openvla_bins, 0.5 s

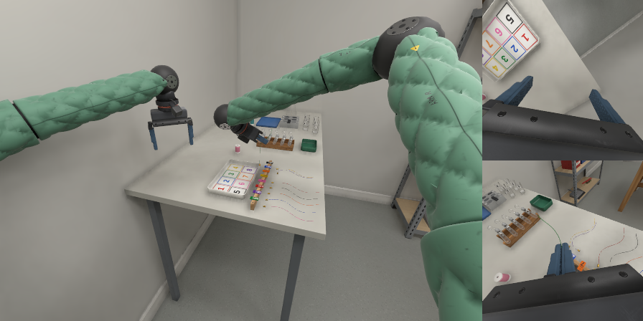R 94 -81 873, 70 34 62, 49 41 -77, 1. L -236 -60 747, 0 88 47, -93 17 -33, 110. Camera 490, 0 -88 -47

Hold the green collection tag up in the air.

128 126 127 130 126 124 11 128 128 128 128 128 128 255
